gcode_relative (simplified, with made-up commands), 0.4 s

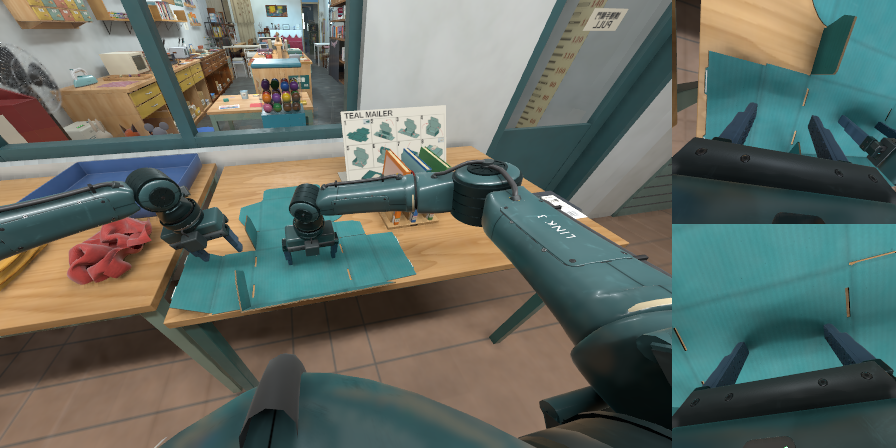R 518 -31 23, 18 0 -98, 1 -100 0, 106. L 524 183 84, 18 -18 -97, 2 -98 18, 72. Base. Head -11 41. Camera 113 -16 491, 74 -15 -66, -20 -98 0

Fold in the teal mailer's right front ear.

T1 G91 G1 X-33.9 Y-38.3 Z63.5 A2.0 B2.2 C4.6 S89.6
T2 G91 G1 X1.5 Y-55.5 Z-13.2 A5.2 B-0.1 C0.0 S81.9
